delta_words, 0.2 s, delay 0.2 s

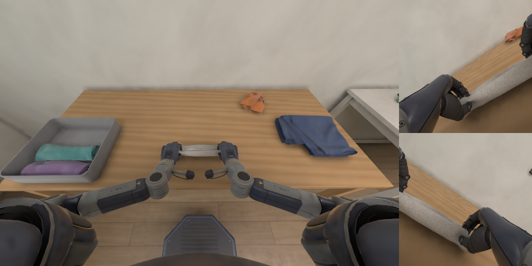R 101 577 335, -10 88 46, 0 -46 89, 8, tips 16 37 124, 21 59 125, 4 61 126, -13 56 122, -27 57 109. L -100 576 332, 10 88 46, 0 46 -89, 7, tips 16 -38 123, 21 -60 125, 4 -60 126, -13 -55 121, -28 -57 109. Base. Head 0 52. Camera 1423, 0 79 62, 100 0 0

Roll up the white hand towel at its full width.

R right 1 down 1 near 2 tipnear 9 ccw 1 open 7t499494500i500502500m500501499r500507500l500508500 L down 1 near 2 tipnear 9 cw 1 tipleft 1 open 10t499507501i500498500m500498499r500492500l500492500 B500500500 E501500
